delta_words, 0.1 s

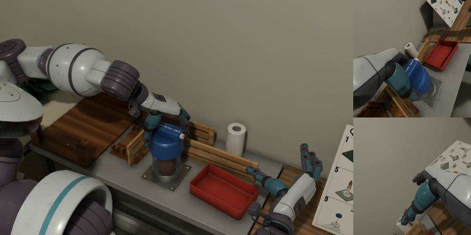R 256 737 748, -18 11 98, 94 -28 21, 119, tips 21 -14 152, 30 130 154, 6 130 155. L -30 833 949, 1 100 0, -91 1 -42, 93, tips 21 -1 153, 30 -115 155, 6 -113 155. Camera 983, 0 62 78, 100 0 0

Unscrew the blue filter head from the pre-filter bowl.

R right 0 L right 0 ccw 7 close 16t502461498i499525500m500513499
